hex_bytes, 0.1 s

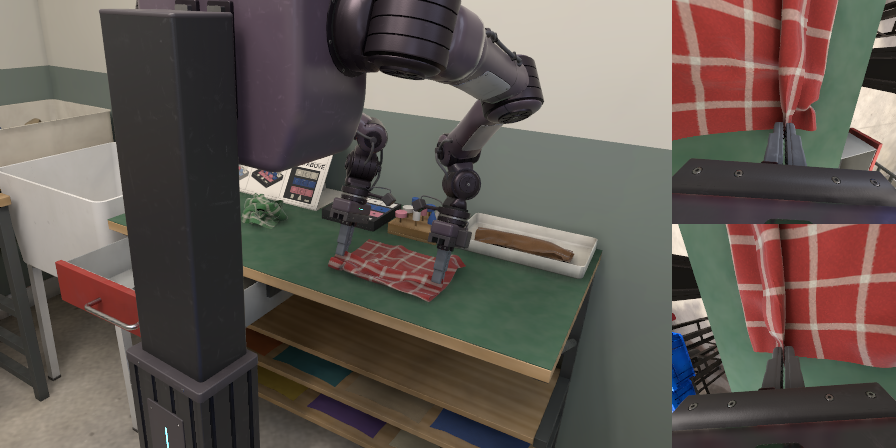R 235 553 1050, -21 93 -31, 52 37 77, 2. L 28 553 1180, -21 93 -31, -51 -37 -78, 2. Base. Camera 1404, 1 38 92, 100 -2 0

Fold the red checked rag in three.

8007FB7FC80E7FF800FFF7FF80D7FD7F2802801FFF800800800
